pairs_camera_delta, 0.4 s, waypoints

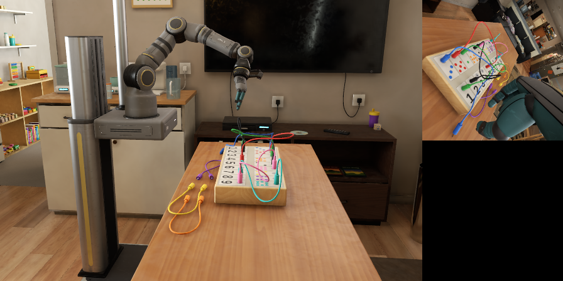R 105 -132 1518, -18 95 26, -8 25 -96, 16, tips 12 19 104, 13 60 105, 5 37 62. Base. Camera 465, 0 -97 -26

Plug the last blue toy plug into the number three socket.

position x=+0 y=+2 z=-6 rotation rx=+0.2 ry=+0.0 rz=+0.0 grip=-1 thumb thumb_x=+0 thumb_y=+0 thumb_z=+0 index index_x=+0 index_y=+0 index_z=+0 middle middle_x=+0 middle_y=+0 middle_z=+0 | base forward=-1 left=-71 turn_left=+0.2
